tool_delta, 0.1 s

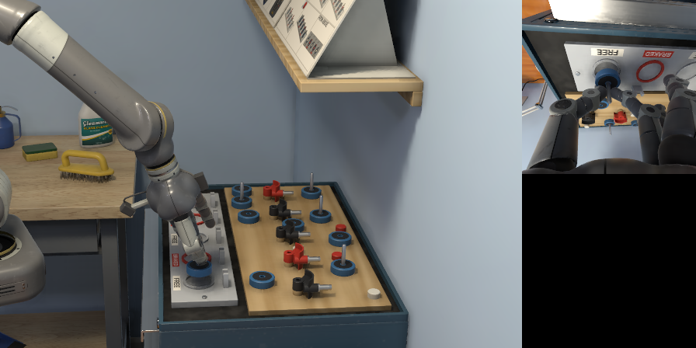R -106 716 1482, 33 93 13, -14 -8 99, 4, tips 0 -15 176, 30 99 174, 0 12 178, -30 99 174. Base. Camera 799, 1 35 94, 100 -2 0

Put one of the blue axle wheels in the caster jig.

R503499504500500500496t500502499i500508496m500497499r500508496 B500500500
